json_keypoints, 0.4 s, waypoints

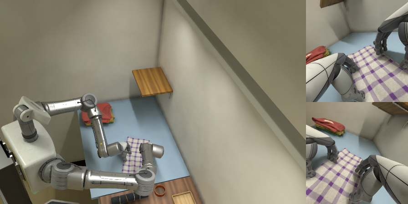R 673 -159 835, -16 15 -98, 64 77 1, 63, tips 12 11 134, 25 91 135, 7 91 135, -11 91 131. L 583 -76 818, 16 -14 -98, -71 -70 -2, 64, tips 12 -11 133, 25 -91 136, 7 -91 135, -12 -91 131. Base. Camera -132 -1042 2435, 50 54 -68, 77 -63 7
{"right": {"points": [692.4, -177.0, 952.5, 646.9, -191.3, 834.8, 699.8, -127.0, 836.0], "thumb": [12.1, 11.3, 134.3], "index": [24.9, 90.7, 135.4], "middle": [6.5, 90.8, 135.2], "ring": [-11.4, 91.1, 131.5]}, "left": {"points": [564.3, -59.5, 935.2, 553.5, -105.3, 817.1, 613.0, -46.1, 818.5], "thumb": [12.1, -10.5, 133.4], "index": [24.8, -90.6, 135.6], "middle": [6.6, -90.8, 135.4], "ring": [-11.8, -91.0, 131.1]}, "base": [0.0, 0.0, 0.000]}

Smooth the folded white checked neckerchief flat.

{"right": {"points": [691.8, -178.5, 937.9, 644.8, -189.3, 820.4, 698.8, -126.4, 822.3], "thumb": [12.4, 11.0, 134.3], "index": [24.8, 90.9, 135.4], "middle": [6.5, 90.9, 135.3], "ring": [-11.4, 91.3, 131.5]}, "left": {"points": [564.5, -59.0, 933.5, 553.0, -105.6, 815.7, 612.9, -46.0, 816.6], "thumb": [12.1, -10.4, 133.4], "middle": [5.7, -91.8, 136.0], "ring": [-11.7, -91.1, 131.1]}, "base": [0.3, 0.0, -0.001]}
